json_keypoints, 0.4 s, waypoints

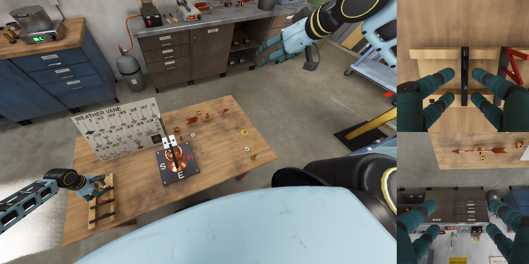R 454 -398 552, 62 0 -79, 0 100 0, 65, tips 19 -41 131, 19 41 131, -19 40 131, -19 -40 131. L 396 405 68, -1 0 -100, -100 -2 1, 21, tips 19 19 131, 19 -18 131, -19 -19 131, -19 19 131. Base. Camera 118 -24 783, 51 -18 -84, -34 -94 0
{"right": {"points": [380.1, -397.7, 646.8, 454.0, -440.4, 552.3, 453.9, -355.1, 552.1], "thumb": [18.8, -40.8, 131.0], "index": [18.6, 40.8, 131.2], "middle": [-18.6, 40.0, 130.8], "ring": [-18.6, -39.8, 130.6]}, "left": {"points": [396.6, 405.1, 187.8, 375.2, 404.6, 68.0, 415.9, 405.3, 67.6], "thumb": [18.6, 18.7, 131.1], "index": [18.6, -18.2, 130.7], "middle": [-18.6, -19.0, 131.0], "ring": [-18.6, 18.7, 130.9]}, "base": [0.0, 0.0, 0.000]}

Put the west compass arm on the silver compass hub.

{"right": {"points": [380.1, -397.6, 646.8, 454.0, -440.1, 552.3, 453.9, -355.3, 552.1], "thumb": [18.8, -41.0, 130.9], "index": [18.6, 40.8, 130.4], "ring": [-18.6, -39.7, 130.7]}, "left": {"points": [393.1, 408.1, 153.5, 372.2, 407.9, 33.6, 412.9, 408.5, 33.4], "index": [18.6, -18.1, 130.8], "middle": [-18.6, -19.1, 130.9], "ring": [-18.6, 19.0, 130.9]}}
